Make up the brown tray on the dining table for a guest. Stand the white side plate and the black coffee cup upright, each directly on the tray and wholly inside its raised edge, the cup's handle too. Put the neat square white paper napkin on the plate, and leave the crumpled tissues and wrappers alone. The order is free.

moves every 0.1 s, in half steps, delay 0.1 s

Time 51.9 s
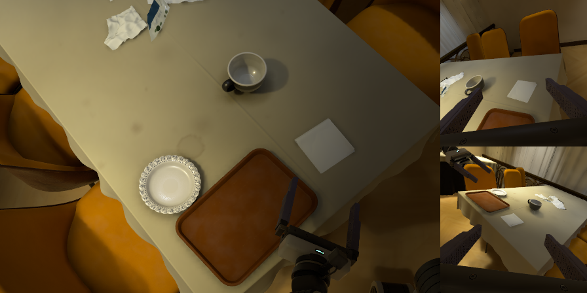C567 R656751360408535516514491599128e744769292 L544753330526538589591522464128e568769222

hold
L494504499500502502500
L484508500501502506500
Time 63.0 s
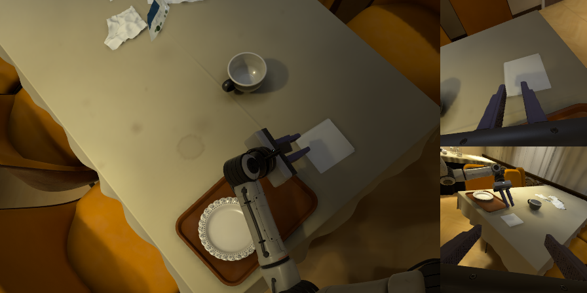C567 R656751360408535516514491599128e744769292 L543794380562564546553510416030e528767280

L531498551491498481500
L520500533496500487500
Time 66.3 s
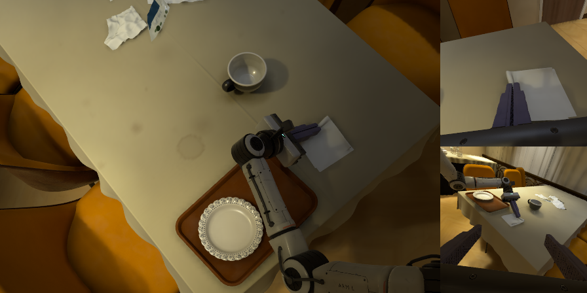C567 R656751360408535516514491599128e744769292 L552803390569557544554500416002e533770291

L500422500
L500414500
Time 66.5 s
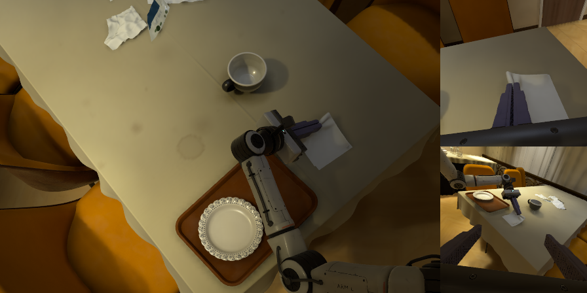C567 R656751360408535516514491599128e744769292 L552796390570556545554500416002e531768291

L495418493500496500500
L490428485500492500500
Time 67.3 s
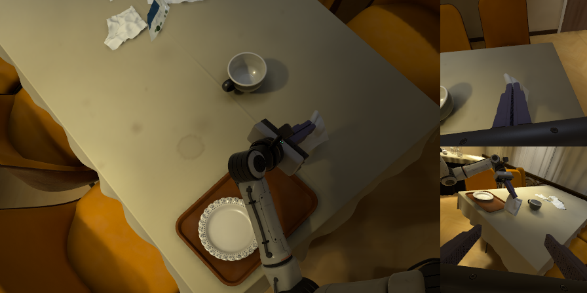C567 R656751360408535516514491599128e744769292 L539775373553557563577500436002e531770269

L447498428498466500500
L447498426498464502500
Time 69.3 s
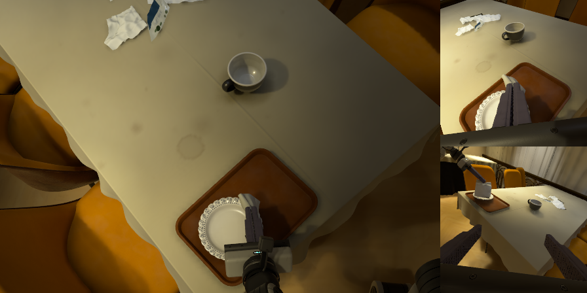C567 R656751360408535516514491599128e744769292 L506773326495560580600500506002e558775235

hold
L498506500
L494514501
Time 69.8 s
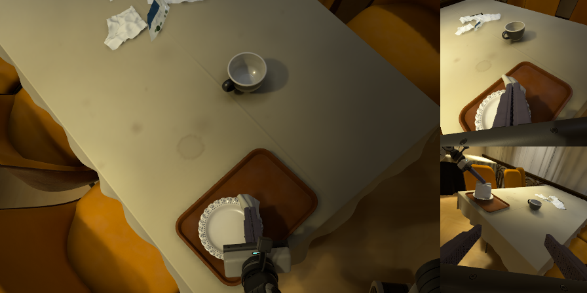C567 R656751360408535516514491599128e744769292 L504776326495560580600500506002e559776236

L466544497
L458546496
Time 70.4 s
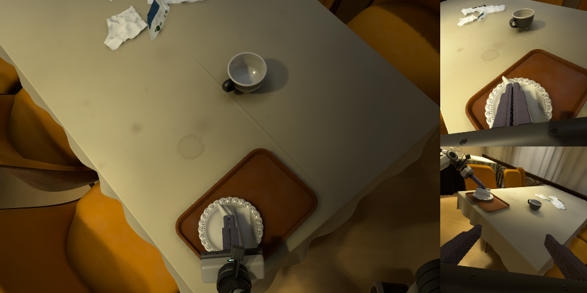C567 R656751360408535516514491599128e744769292 L491790326496560580600500506002e556777239

L468538498
L474536498
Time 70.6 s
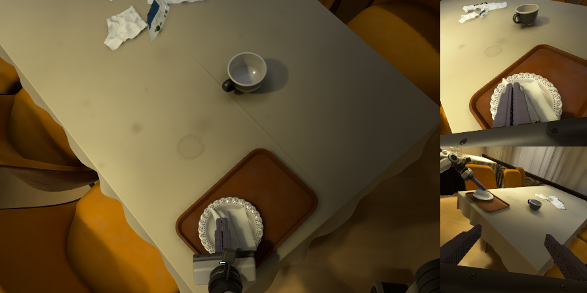C567 R656751360408535516514491599128e744769292 L487794325495560580600500506002e555777240

L480530499
L486524500
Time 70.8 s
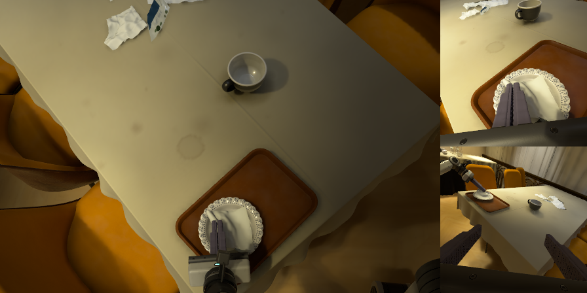C567 R656751360408535516514491599128e744769292 L485798325495560580600500506002e554777241

L492516499
L496508497498498500519
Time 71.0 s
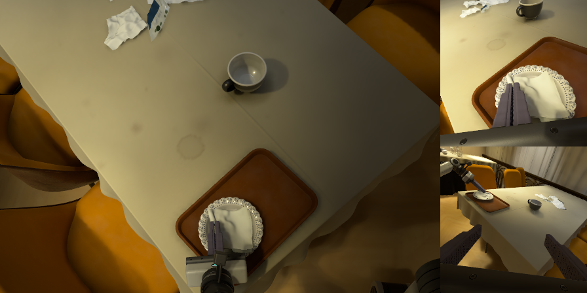C567 R656751360408535516514491599128e744769292 L484800325495560580600500506002e554777242

hold
L500500500500500500500
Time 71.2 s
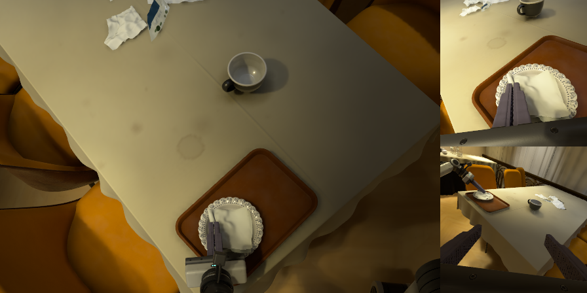C567 R656751360408535516514491599128e744769292 L484800325495560580600500507004e554777241

hold
hold
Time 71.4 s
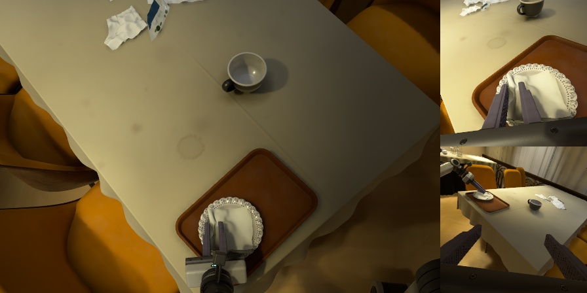C567 R656751360408535516514491599128e744769292 L484800325495560580600500506021e554777241

L500500500
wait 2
L500494500
L500484500
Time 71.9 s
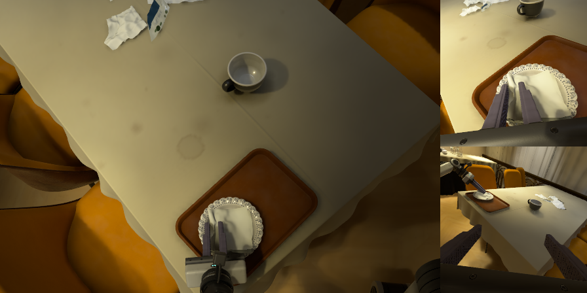C567 R656751360408535516514491599128e744769292 L484800325495560580600500506021e554777241

L499468504
L503456510
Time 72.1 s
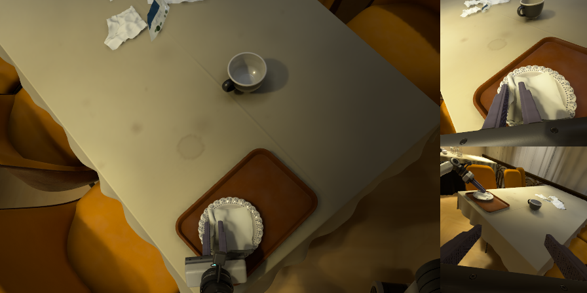C567 R656751360408535516514491599128e744769292 L484797325495560580600500507021e553777241

L506452529
L511458552500500500512
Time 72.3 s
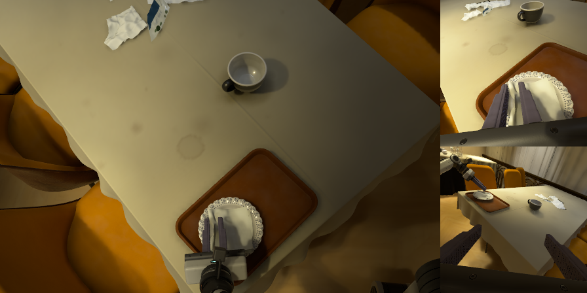C567 R656751360408535516514491599128e744769292 L484791328495560580600500507021e551776242

L518472577502502500500
L524484594502502500532
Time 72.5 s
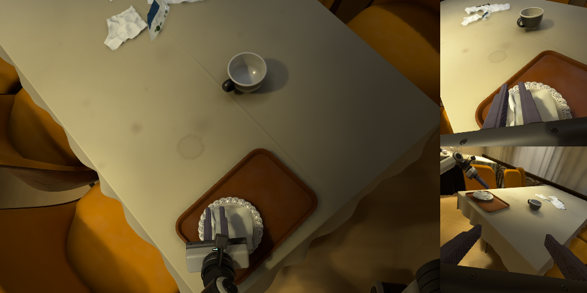C567 R656751360408535516514491599128e744769292 L486788336495560580600500506021e548776245

L524490604
L526492606502500500537
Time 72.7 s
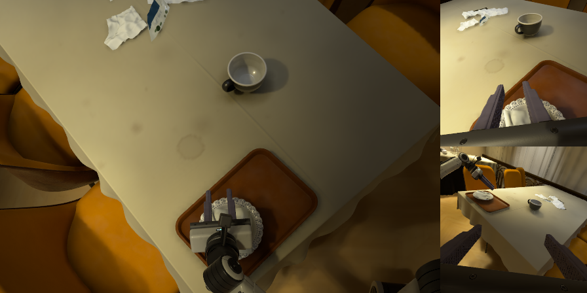C567 R656751360408535516514491599128e744769292 L489787347495560580600500506053e546777250

L526492606
L526492606502502500521
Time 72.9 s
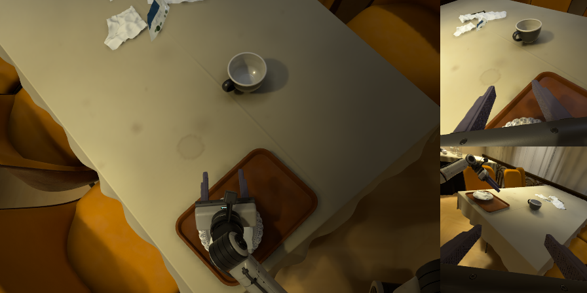C567 R656751360408535516514491599128e744769292 L492786359495559581600500506074e544778257

L526494606502502500500
L526494606502500500520
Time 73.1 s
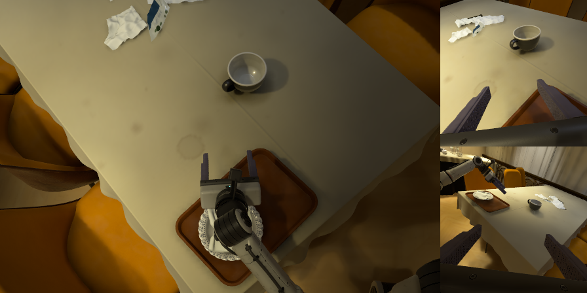C567 R656751360408535516514491599128e744769292 L494785371496559581600500505095e541777264

L526494606502500500500
L526494606502502500514
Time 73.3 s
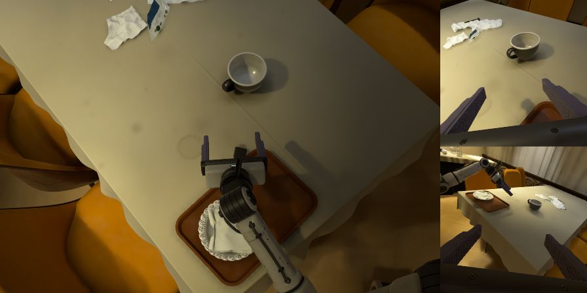C567 R656751360408535516514491599128e744769292 L497785382496558581600500505114e540777272

L526494606e486486573
L526494606e490484575
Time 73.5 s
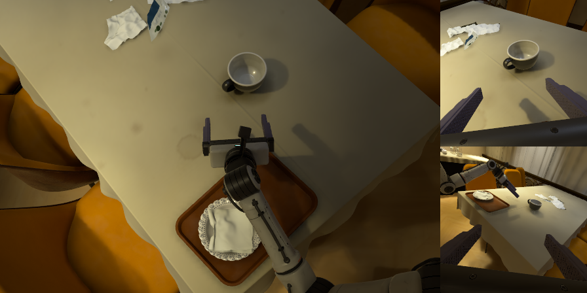C567 R656751360408535516514491599128e744769292 L500784394497558581600500504128e538775281

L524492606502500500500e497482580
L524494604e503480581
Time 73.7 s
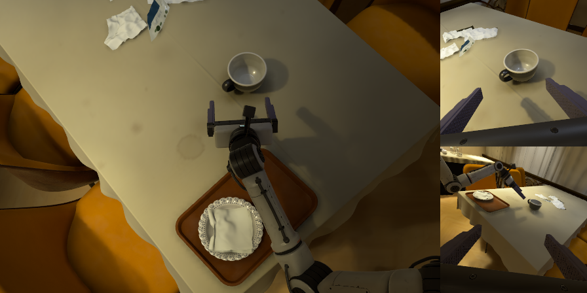C567 R656751360408535516514491599128e744769292 L503783406497558582600500504128e537773290

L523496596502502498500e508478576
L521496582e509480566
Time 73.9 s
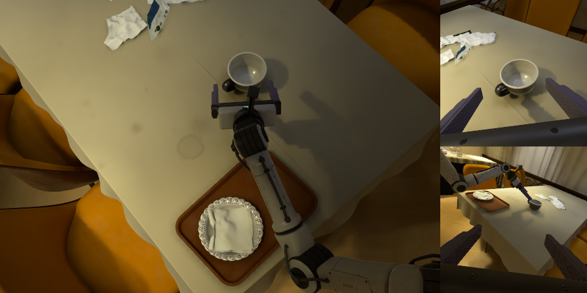C567 R656751360408535516514491599128e744769292 L505782416497557582600500503128e538771298

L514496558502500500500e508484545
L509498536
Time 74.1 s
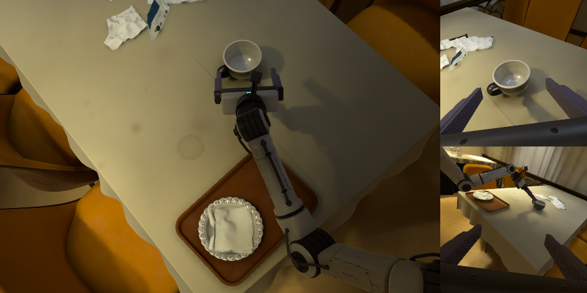C567 R656751360408535516514491599128e744769292 L507782423497557582600500503128e539769304

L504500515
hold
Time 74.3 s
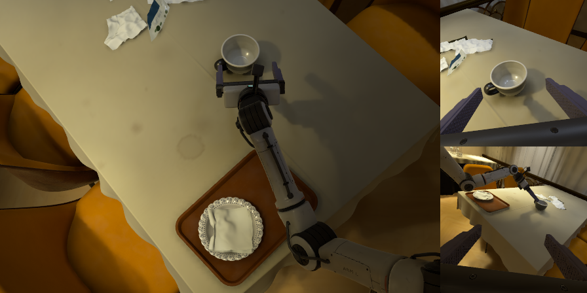C567 R656751360408535516514491599128e744769292 L507782425497557582600500503128e539768305

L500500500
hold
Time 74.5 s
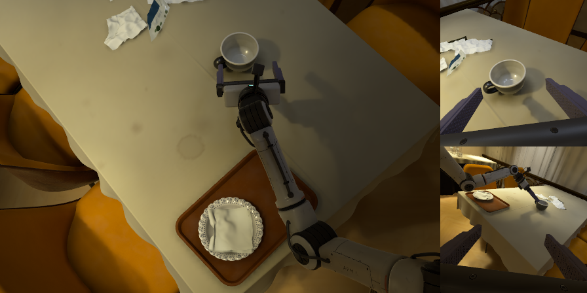C567 R656751360408535516514491599128e744769292 L507782425497557582600500503128e539768305

L500500502
L499502510
L495504522502502500500
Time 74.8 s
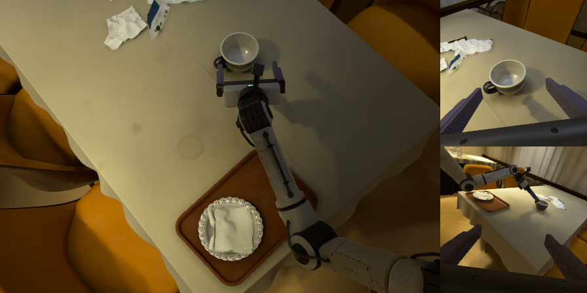C567 R656751360408535516514491599128e744769292 L507782426497557582600500503128e539768306

L488506541
L484508558
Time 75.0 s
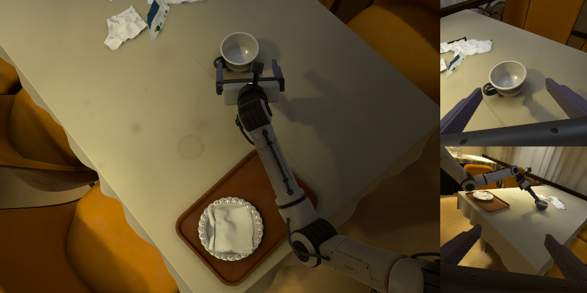C567 R656751360408535516514491599128e744769292 L507782429498556583600500503128e539766310

L485516565500502500500
L485526563
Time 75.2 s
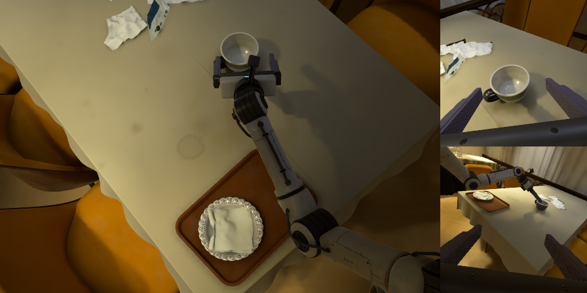C567 R656751360408535516514491599128e744769292 L505784436498556583600500502128e540761317

L489536551
L497540540502500500500
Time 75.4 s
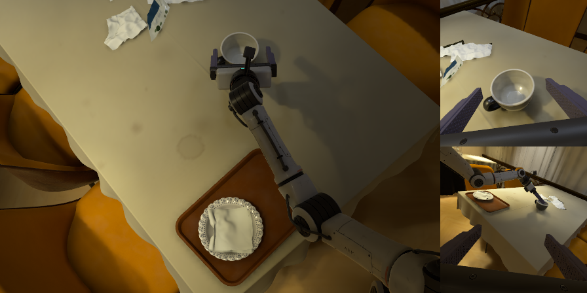C567 R656751360408535516514491599128e744769292 L503787442499556583600500501128e541756322

L500536528
L500528518
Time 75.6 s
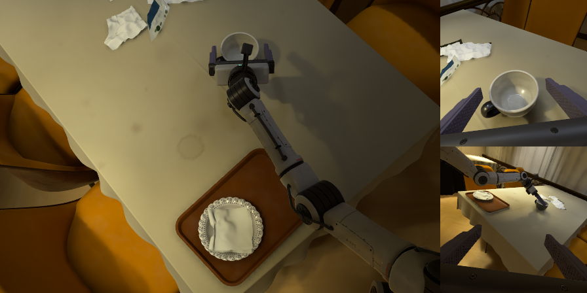C567 R656751360408535516514491599128e744769292 L503791446499555583600500501128e542753326

L500520512
L501512508
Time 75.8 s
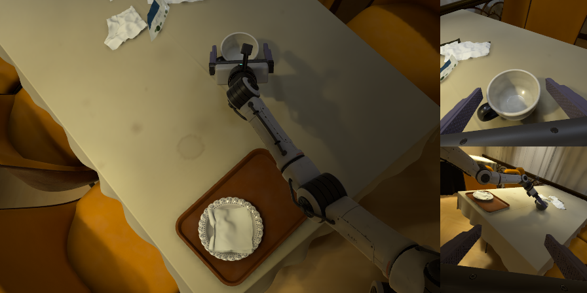C567 R656751360408535516514491599128e744769292 L503794448499555583600500501128e543751328

hold
hold
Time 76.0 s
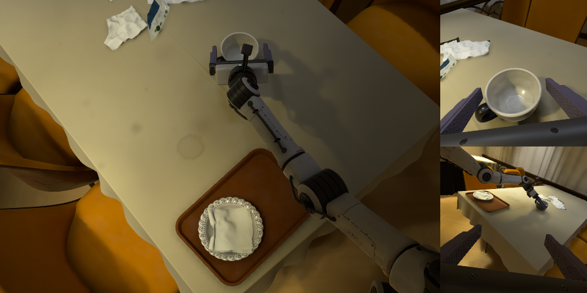C567 R656751360408535516514491599128e744769292 L503795448499555583600500501128e543750329

L500500500500500500460
L500500500500500500460
L500500500500500500460
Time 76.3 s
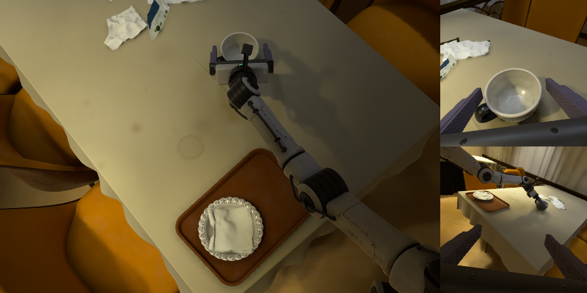C567 R656751360408535516514491599128e744769292 L503795448499555583600500501128e543750329

hold
hold
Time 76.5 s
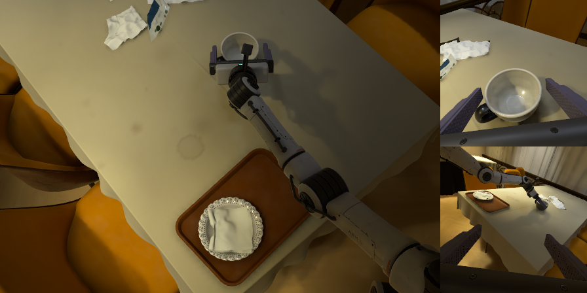C567 R656751360408535516514491599128e744769292 L503795448499555583600500501109e543750329

L502502500498500500460
L500502500498500500490
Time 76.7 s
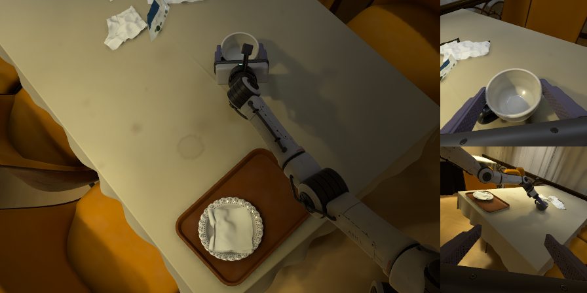C567 R656751360408535516514491599128e744769292 L503795449499555583600500501104e543750329

L500502500500500500490
L500502500500500500490
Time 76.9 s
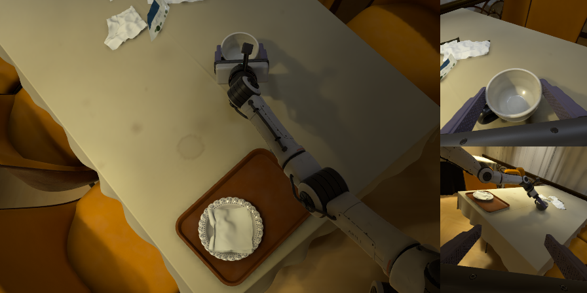C567 R656751360408535516514491599128e744769292 L503795448499555583600500501104e543750329

hold
hold
hold
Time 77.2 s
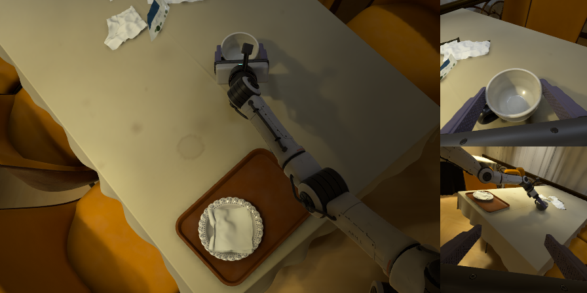C567 R656751360408535516514491599128e744769292 L503795448499555583600500501104e543750329

hold
L500494500
L500484498
L499468492500502500500
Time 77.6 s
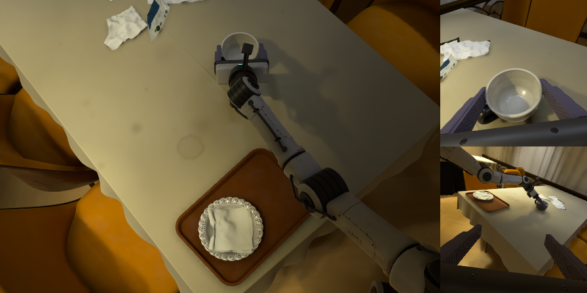C567 R656751360408535516514491599128e744769292 L503794448499556583600500501104e543750328

L499458480502504500500
L500460454502508500500
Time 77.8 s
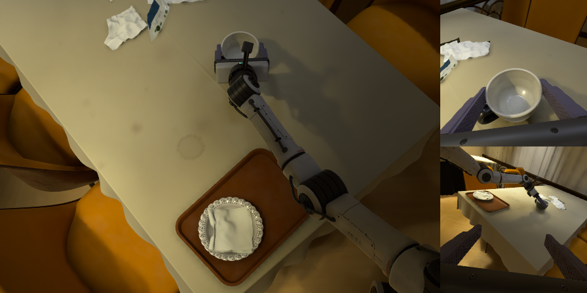C567 R656751360408535516514491599128e744769292 L503790447500556583600500500104e542753326

L504470430502512498500
L504482410502514498500e469550417
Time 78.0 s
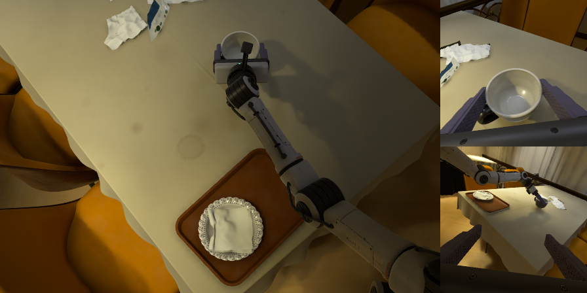C567 R656751360408535516514491599128e744769292 L503786439503556583600500496104e540758319

L506492396500516500500e468548407
L507496390500518500500e475542406
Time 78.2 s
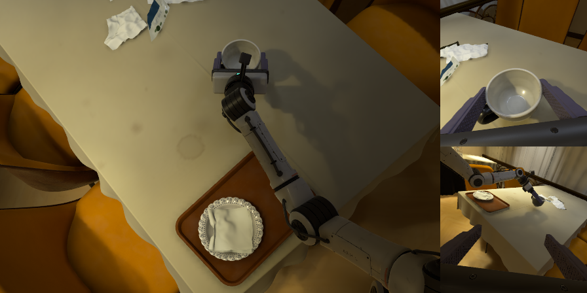C567 R656751360408535516514491599128e744769292 L504786431507556583600500492104e536764308

L509498390500518500500e482534409
L509498390500516500500e488528410
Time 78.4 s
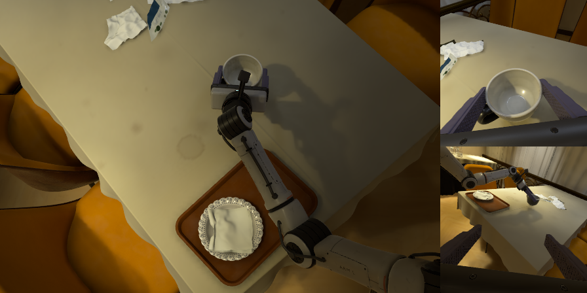C567 R656751360408535516514491599128e744769292 L505786419512556582599500486104e534768299

L511498388500516500500
L513498389500516498500
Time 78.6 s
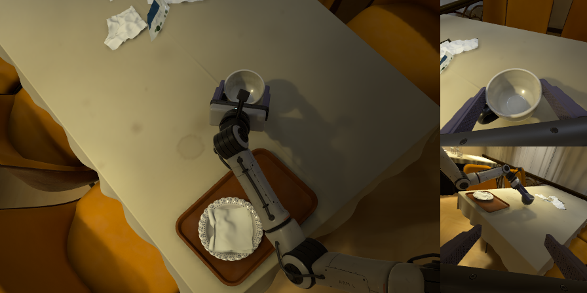C567 R656751360408535516514491599128e744769292 L506785407516556581598500480104e534771289

L515498391500514498500
L517498391500514500500
